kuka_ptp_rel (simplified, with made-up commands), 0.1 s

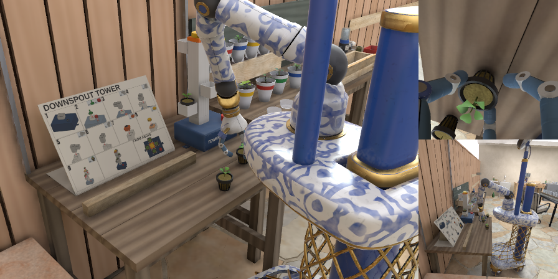R joints -41 60 -32 123 60 22 -40, 382 26 46, -9 -18 -98, 99 3 -10, 54, tips 0 -38 146, 26 15 145, -30 20 146. Torso joints 575. Base. Camera -640 733 710, 78 -44 -45, -49 -87 0

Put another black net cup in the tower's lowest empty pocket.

PTP_REL {A1 -0.86, A2 -3.08, A3 -1.92, A4 1.41, A5 -2.74, A6 1.43, A7 -0.76}
GRIP(40.9)
SET_thumb({thumb_x 0.0, thumb_y -1.4, thumb_z 0.8})
SET_index({index_x 1.0, index_y 1.2, index_z 0.1})
SET_middle({middle_x -0.3, middle_y 1.1, middle_z 0.0})
